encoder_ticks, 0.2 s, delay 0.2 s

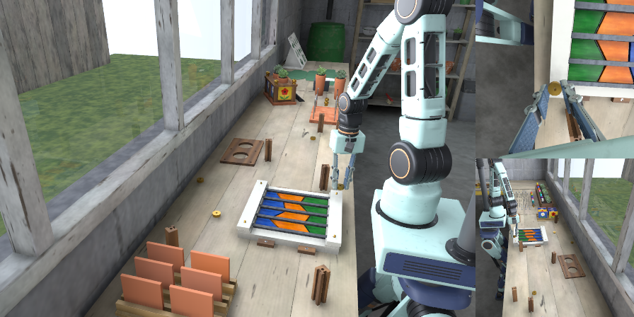R joints 61 10 3 140 -1 29 -166, 190 -254 98, 0 0 -100, 95 33 0, 26. Torso joints 384. Base. Camera 246 888 708, 23 -87 -43, -96 -26 1
2739,2167,2083,3645,2036,2381,161,26,384,0,0,2048

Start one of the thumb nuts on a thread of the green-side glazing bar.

2735,2179,2081,3650,2031,2362,168,18,384,0,0,2048
